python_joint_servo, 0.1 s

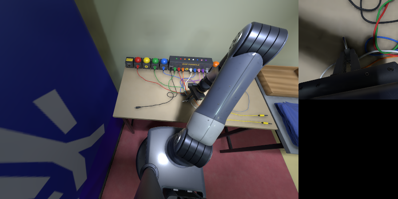R joints 23 51 98 19 46 -150, 409 -93 15, -12 31 -94, 93 37 0, 12. Torso joints 498. Base. Head 5 62. Camera 5 158 729, 47 4 -88, 9 -100 0
arm.servo_j([0.408, 0.891, 1.715, 0.336, 0.811, -2.621])
arm.gripper.move(0.012)
torso.move(0.498)
base.move(0.000, 0.000, 0.000)
head.move(0.087, 1.080)

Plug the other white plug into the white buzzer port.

arm.servo_j([0.407, 0.895, 1.717, 0.339, 0.807, -2.624])
arm.gripper.move(0.006)
